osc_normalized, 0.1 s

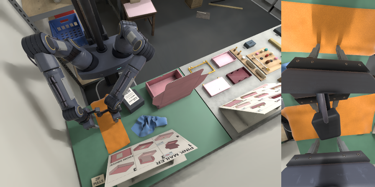R 515 -218 900, 0 17 -99, 100 2 0, 59. L 511 -102 836, 1 -15 -99, -100 -2 0, 55. Base. Camera 859 -40 1754, -42 16 -89, 41 91 -3

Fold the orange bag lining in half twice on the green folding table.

[0.000, 0.000, 0.000, 0.000, 0.000, 0.000, -0.08, 0.000, -0.002, -0.005, 0.000, 0.000, 0.000, 0.09, 0.000, 0.000, 0.000]
